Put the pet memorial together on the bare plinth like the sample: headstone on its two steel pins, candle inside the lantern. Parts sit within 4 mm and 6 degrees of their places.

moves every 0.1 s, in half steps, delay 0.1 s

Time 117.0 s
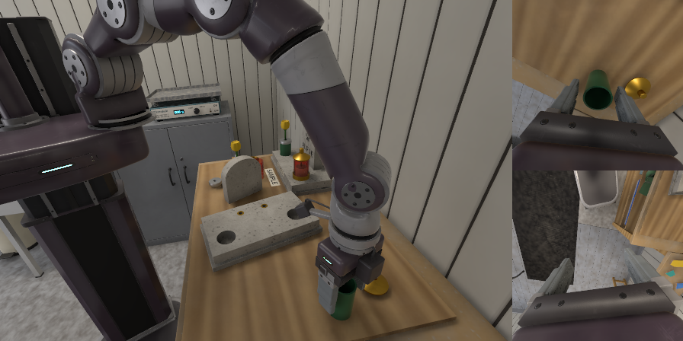C529 R408530282499600500587501549094e362428314 L533599317500600500585500553066e493485337

L498498501500500500472
hold
hold
L496498501
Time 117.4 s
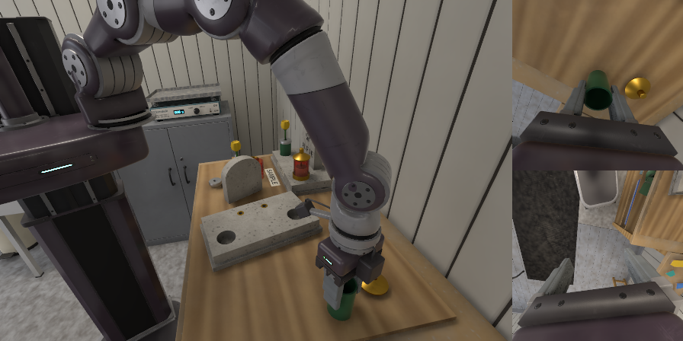C529 R408530282499600500587501549094e362428314 L533599317500600500585501553042e493486337

hold
L496498501501500498494
hold
hold
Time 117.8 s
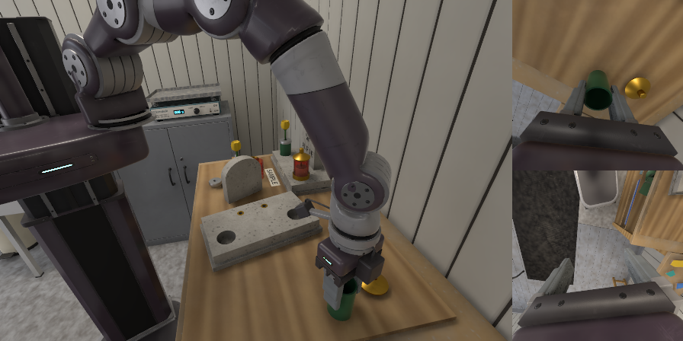C529 R408530282499600500587501549094e362428314 L533599317500600500585500553042e493485337

hold
L493482504
L485464508500498500500
L462452525500490500500
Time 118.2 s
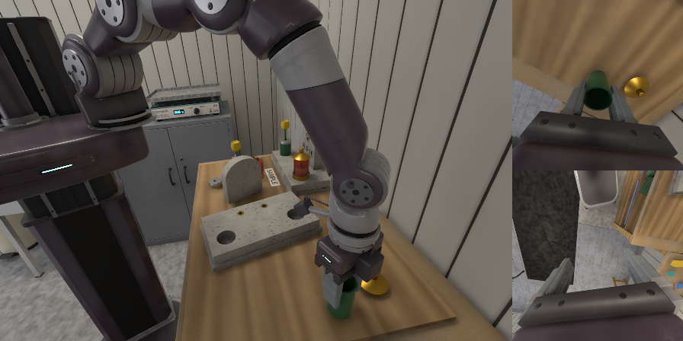C529 R408530282499600500587501549094e362428314 L532596317500600500585500553042e492482338

L436450542500484500500
L420454556499480502500
L412464562501478502500
L409474566501476502500
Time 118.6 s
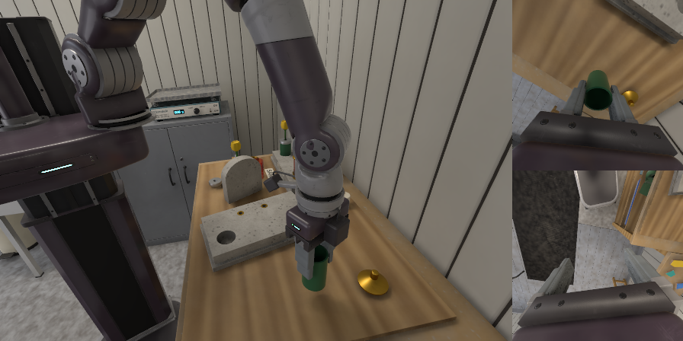C529 R408530282499600500587501549094e362428314 L518587327501600499577500564042e485467343

L407478563501476502500
L405482565501476502500
L405484565502476501500
L405488565502474501500
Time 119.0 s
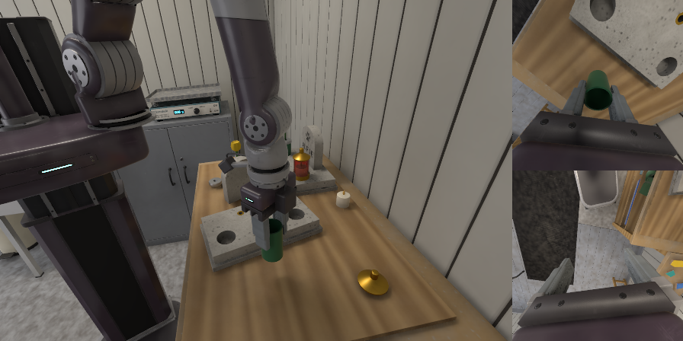C529 R408530282499600500587501549094e362428314 L499583340501600500565500576042e479457349

Re519508491 L407492565502476501500e503488519
L412498560499478502500e512496518
L421500552499480502500e512504518
L441500539502484501500e508508515
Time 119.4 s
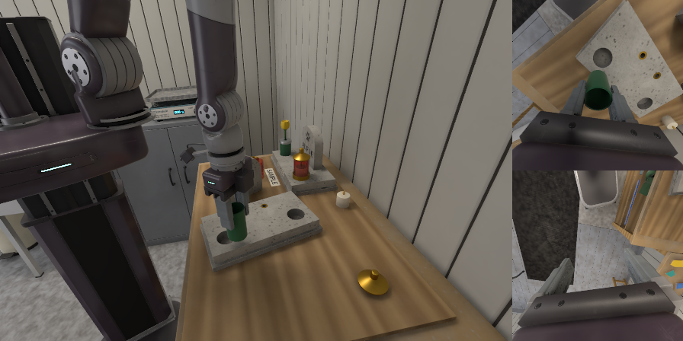C529 R408530282499600500587501549094e362428314 L483582351500600499553501585042e477454352

L462500525502490501500e508508508
L480500511e507508504
L491500504e508508502
Le508506500
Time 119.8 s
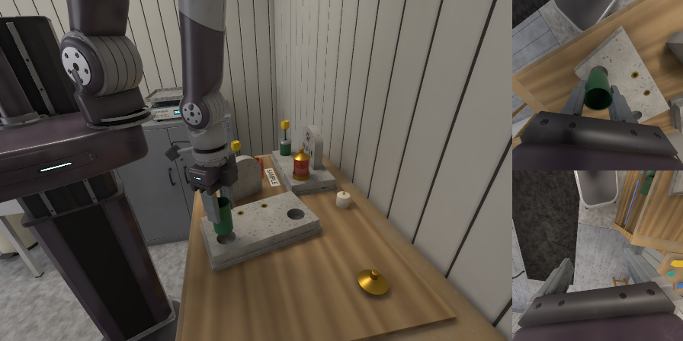C529 R408530282499600500587501549094e362428314 L477582356500600500547500588042e477454355

hold
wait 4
L499514504
L498530506
L498532506
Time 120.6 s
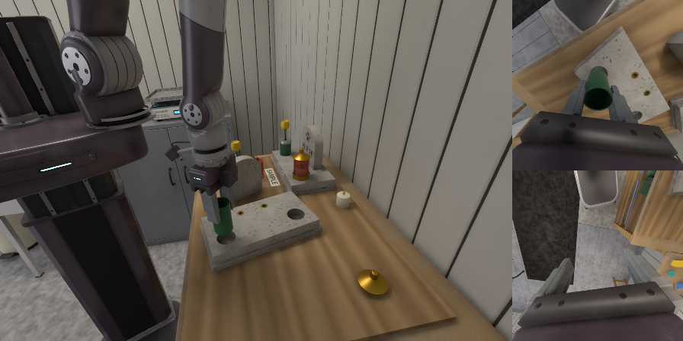C529 R408530282499600500587501549094e362428314 L477583356500600500547500588042e478455355

L497522503
L496516501
L496516501
L498522501
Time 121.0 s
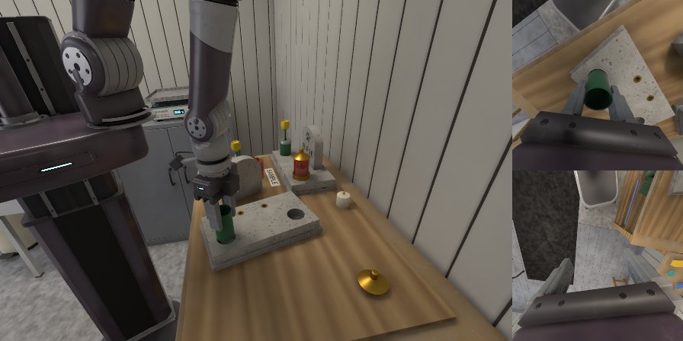C529 R408530282499600500587501549094e362428314 L477588356499600500547500588042e482461354

L498528501
L498526501
L496520501
L496510501
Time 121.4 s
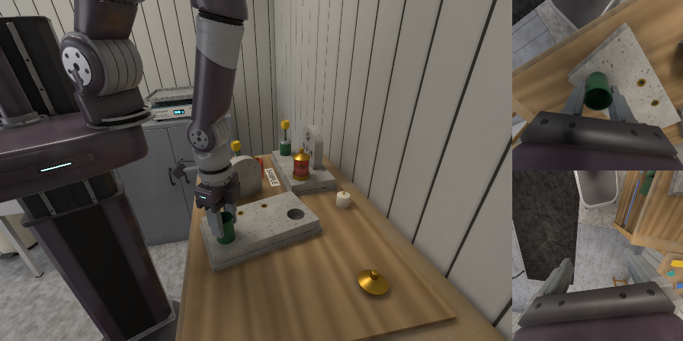C529 R408530282499600500587501549094e362428314 L477594356499600500547500588042e485467353

hold
hold
L496500501500500500515
hold
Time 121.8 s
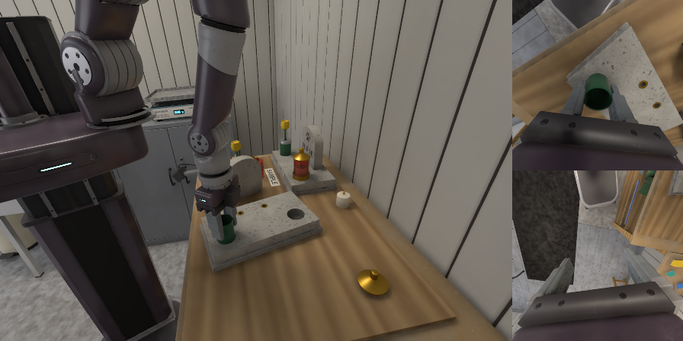C529 R408530282499600500587501549094e362428314 L477595356500600500547500588042e485468353

hold
hold
hold
hold
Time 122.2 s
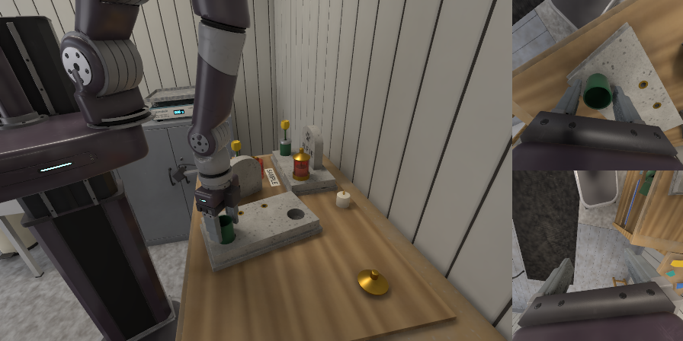C529 R408530282499600500587501549094e362428314 L477595356499600500547500588057e485469353

L498482501
L498462501
L495434509
L490416522500498500500
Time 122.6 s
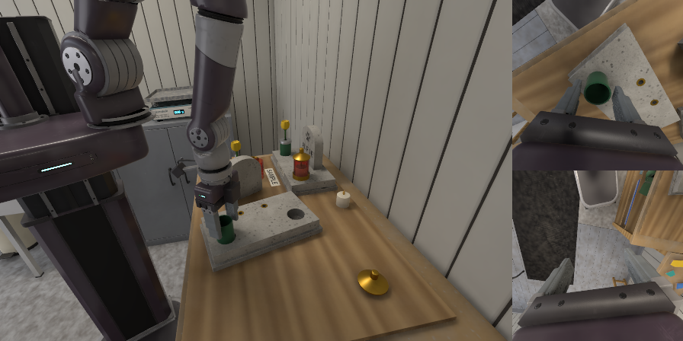C529 R408530282499600500587501549094e362428314 L477590357499600500547500588057e481460355

L483422551500496500500
L477444583500494500500
L474462601500492500500
L472470606500492500500e467474601
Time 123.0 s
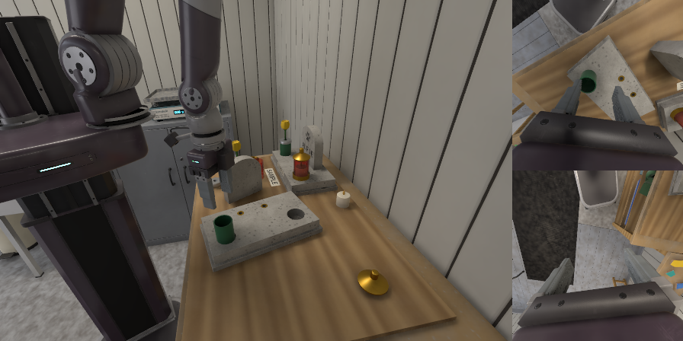C529 R408530282499600500587501549094e362428314 L474576366500600499545501589057e475449366

L470472608502490501500
L468476607502490501500
L470480608502492501500
L471488610502492501500
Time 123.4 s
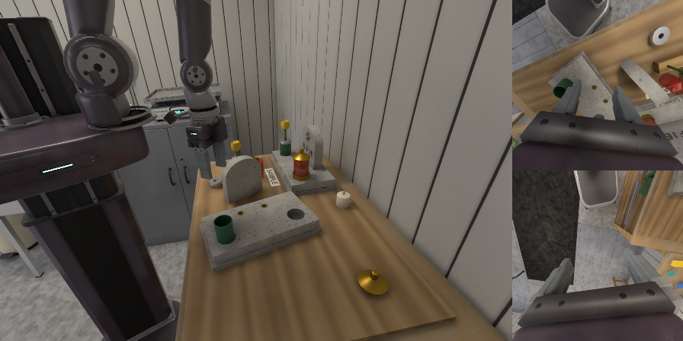C529 R408530282499600500587500549094e362429314 L468570390501600498538501592057e463442394

L473508609504492501500
L476528608504492501513
L476546599502492501500
L477558595502492501500
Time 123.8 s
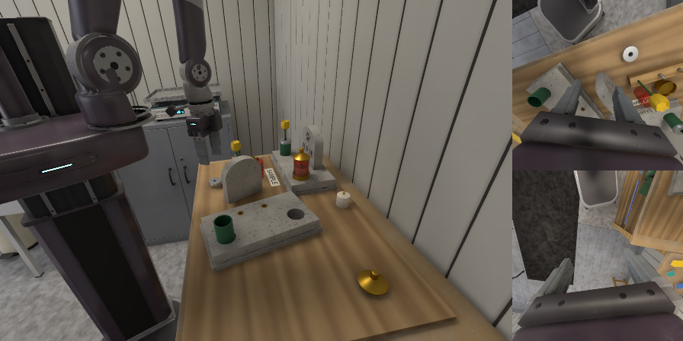C529 R408530282499600500587501549094e362429314 L463573409501600499534501594070e458445407

L479568590502492501500
L481574582502494501500
L487580561502496501500
L492582537
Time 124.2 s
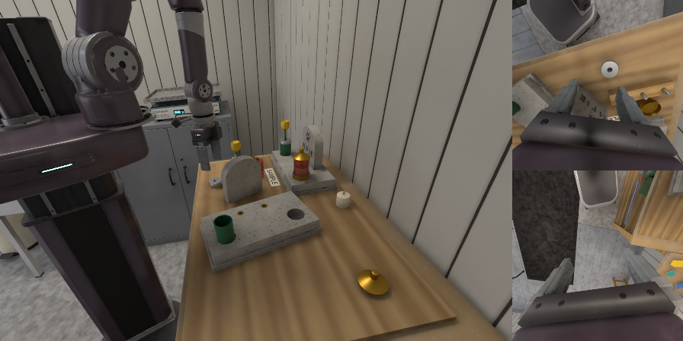C529 R408530282499600500587501549094e362429314 L458589427501600499529501596070e454464425

L496562515
L498538506
L499518504
hold
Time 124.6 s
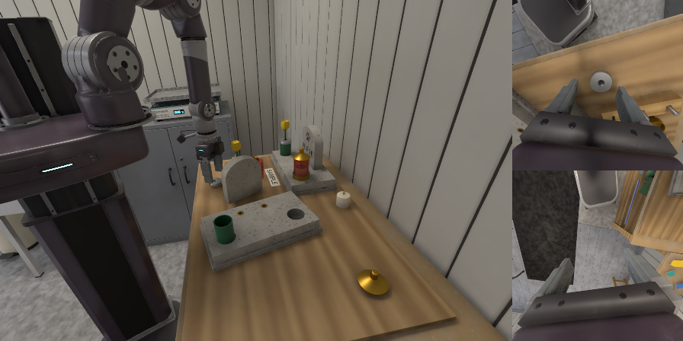C529 R408530282499600500587501549094e362429314 L458601430500600500528500596070e453474425

hold
hold
hold
hold
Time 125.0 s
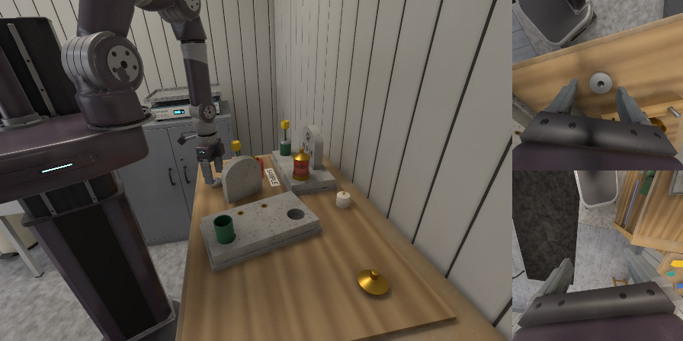C529 R408530282499600500587501549094e362429314 L458601430500600500528500596070e453474425

hold
L497508510
L496518513
L497528512
L498530506
L497524503
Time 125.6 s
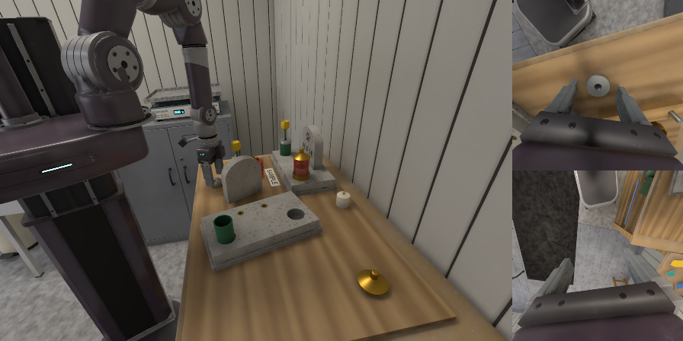C529 R408530282499600500587501549094e362429314 L458605432500600500528500596070e453479427

L498516501
hold
hold
hold
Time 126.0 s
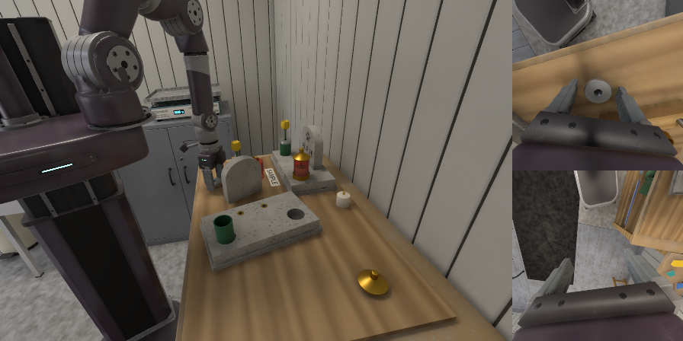C529 R408530282499600500587501549094e362429314 L458608431500600500528500596070e453481426

L497500503500500500472
hold
hold
hold
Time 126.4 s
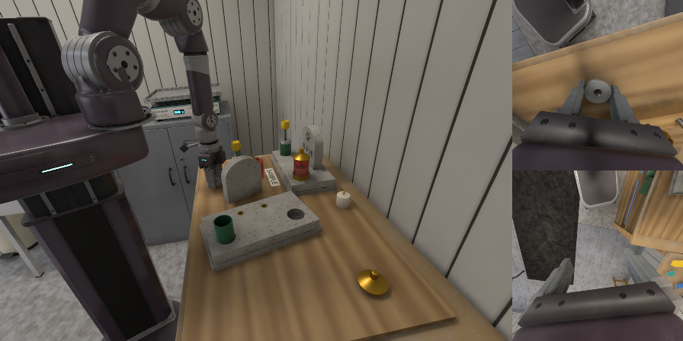C529 R408530282499600500587501549094e362429314 L458608432500600500528500596046e453481426

hold
L497500503498500499495
hold
hold
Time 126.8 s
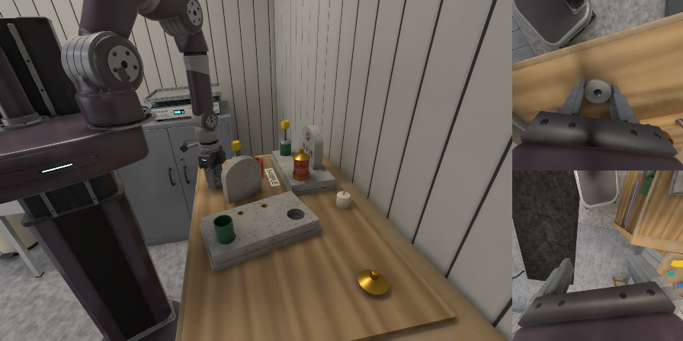C529 R408530282499600500587501549094e362429314 L458608432500600499528501596046e453481427

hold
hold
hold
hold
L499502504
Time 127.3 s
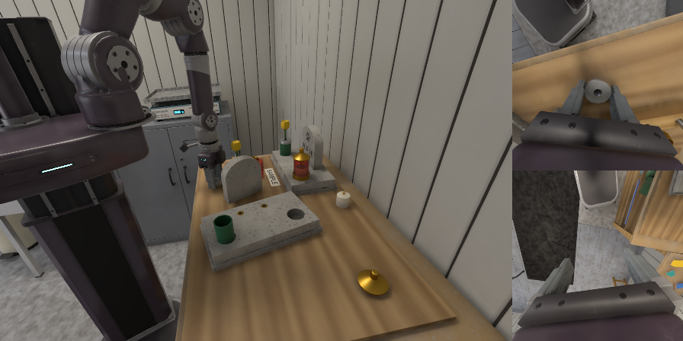C529 R408530282499600500587501549094e362429314 L458608432500600499528501596046e453481427

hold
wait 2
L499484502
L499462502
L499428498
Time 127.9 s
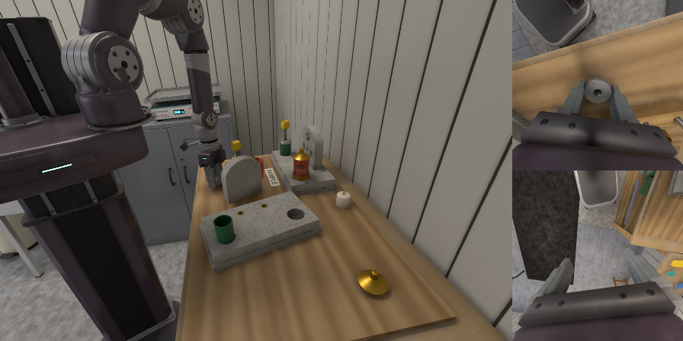C529 R408530282499600500587501549094e362429314 L458605432500600499528500596046e454478427

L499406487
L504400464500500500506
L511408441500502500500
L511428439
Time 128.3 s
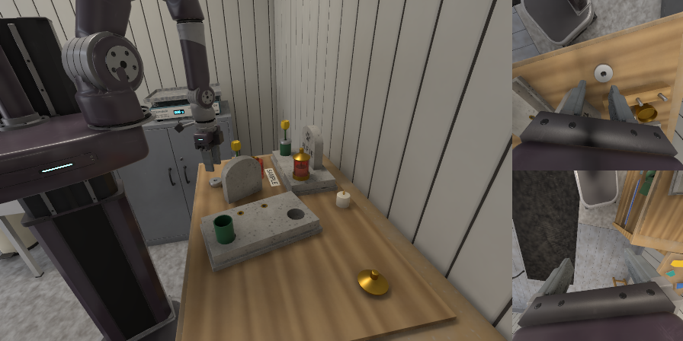C529 R408530282499600500587501549094e362429314 L459587427500600500528500596043e453463422

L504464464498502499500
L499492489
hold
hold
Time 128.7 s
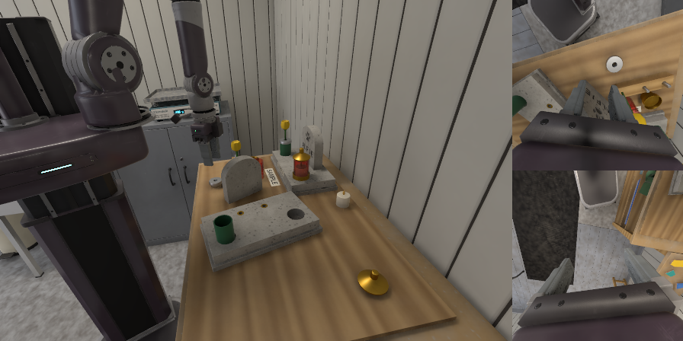C529 R408530282499600500587501549094e362429314 L461580420500600500529500596043e455454415

hold
hold
L494508513500500500527
L492520529
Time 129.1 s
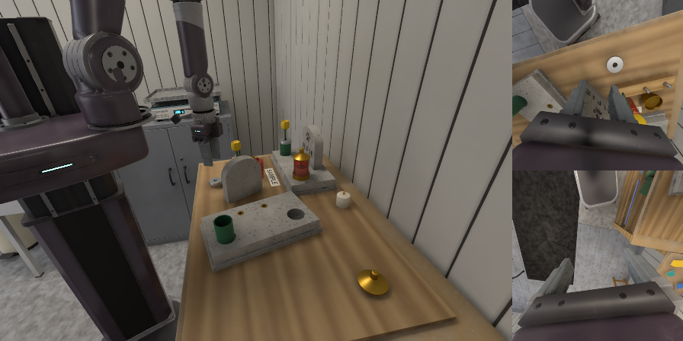C529 R408530282499600500587501549094e362429314 L461581420500600500529500596044e455454415

L486542548500498500500
L486558558
L486570548500498500500
L491570531
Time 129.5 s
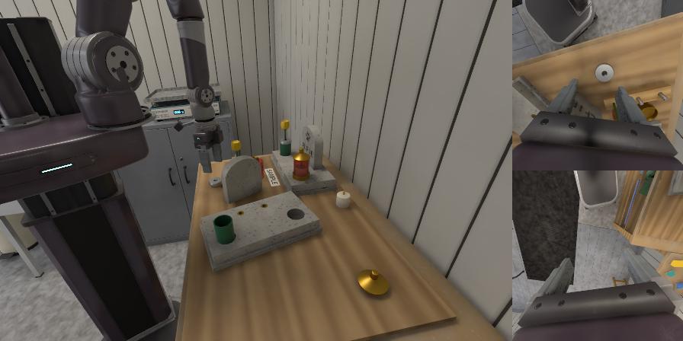C529 R408530282499600500587501549094e362429314 L458593430500600499528501596070e453466425

L494556515
L496534505
L497516503
hold
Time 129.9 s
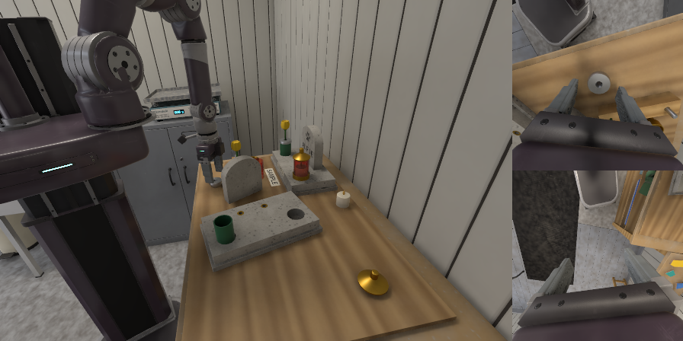C529 R408530282499600500587501549094e362429314 L458601431500600500528500596070e453475426

hold
hold
hold
hold
L498500501
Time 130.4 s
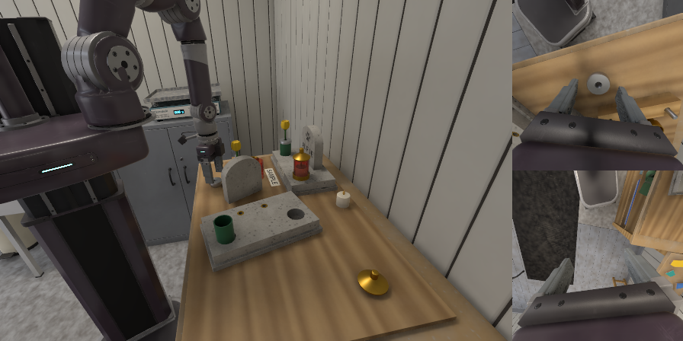C529 R408530282499600500587501549094e362429314 L458601432500600500528500596070e453474426

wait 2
L499508504
L499518504
L499528504
L497532503
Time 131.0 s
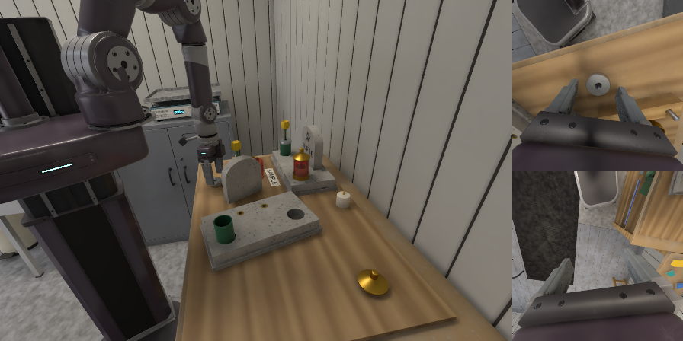C529 R408530282499600500587501549094e362429314 L458604432500600500528500596070e453478426

L498528501
L497518503
hold
hold
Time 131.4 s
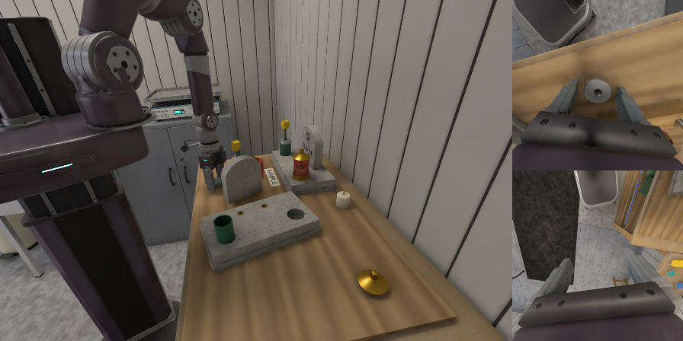C529 R408530282499600500587501549094e362429314 L458609432500600500528500596070e453482426

hold
L498500501500500500473
hold
hold
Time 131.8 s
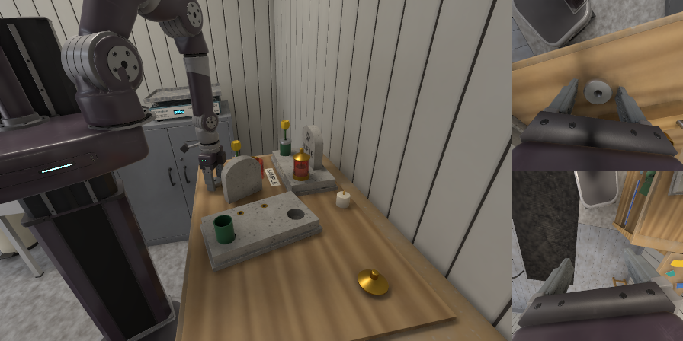C529 R408530282499600500587501549094e362429314 L458609432500600500528500596055e453482426

hold
hold
L497500503500500500494
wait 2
L499482502
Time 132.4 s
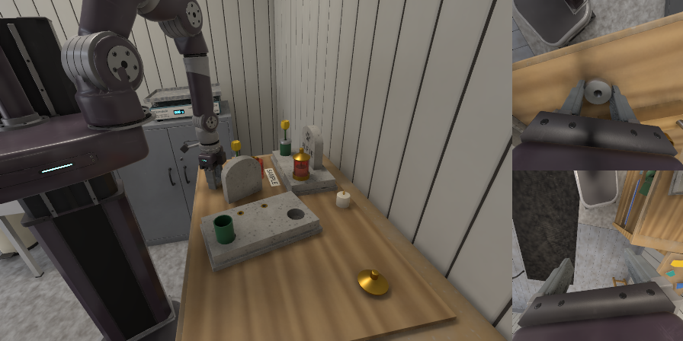C529 R408530282499600500587501549094e362429314 L458609432500600500528500596046e453482425

L499460502
L498428499
L498404491
L505400468
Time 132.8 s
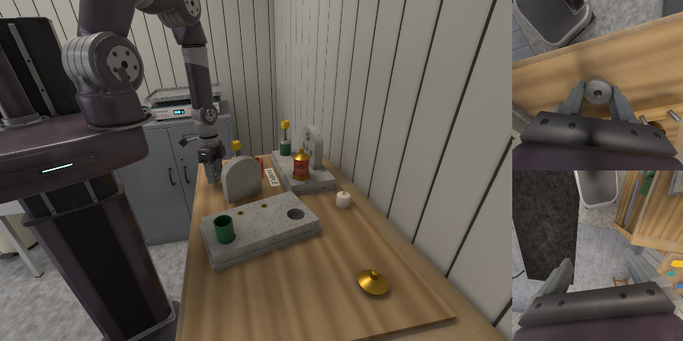C529 R408530282499600500587501549094e362429314 L458598432500600501528499596046e453469424

L512408443498502499500
L515418425498504499500
L518426416
L518444405498504499500
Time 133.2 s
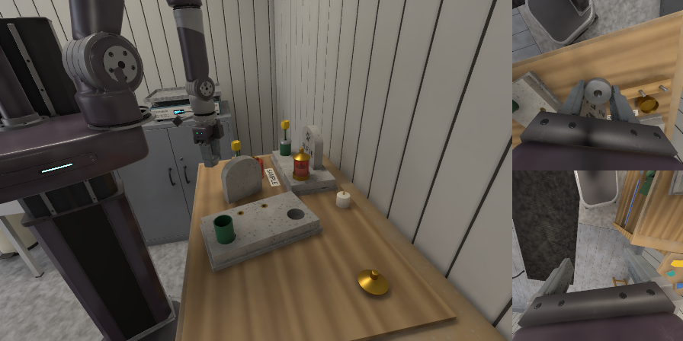C529 R408530282499600500587501549094e362429314 L461581422500600501529499596046e454454414

R495500503 L519464397
L520486391496504499500
L521502388498506499500
L519512389
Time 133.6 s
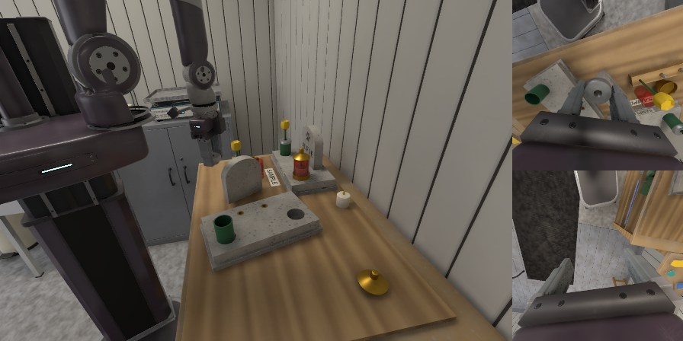C529 R408530282499600500587501549094e362429314 L468572398500600501532500595046e460445392

L519516389498504499500e567518409
L523516388497504497500e553520399
L523518390497506497500
L521518398
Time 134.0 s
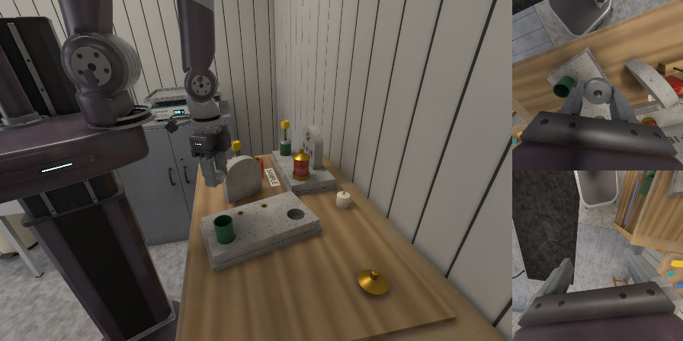C529 R408530282499600500587501549094e362428314 L473575375500600501535499594046e470448372

L518518407496504499500
L513512433
L508508458498502499500
L504504480
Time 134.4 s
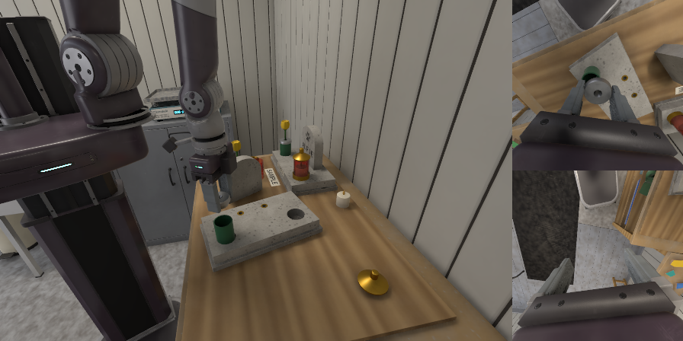C529 R408530282499600500587501549094e362428314 L477578359501600500537499593046e471451360

L498502493
hold
hold
hold
